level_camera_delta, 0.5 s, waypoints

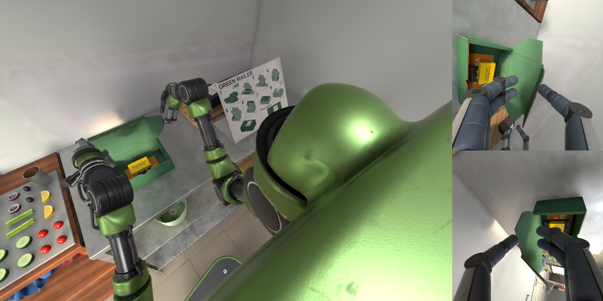R -255 508 580, -55 83 6, 39 32 -86, 29, tips 0 -24 146, 12 22 146, -12 23 146. L -407 464 349, -49 57 66, -49 -81 34, 32, tips 0 25 145, 12 -24 147, -12 -24 146. Base. Head -50 52. Camera 1584, 0 79 61, 100 0 0

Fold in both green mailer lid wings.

R500500500500500500501t500500500i500500500m500500500 L389525513478526446501t500500500i500500499m500500500 B500500500
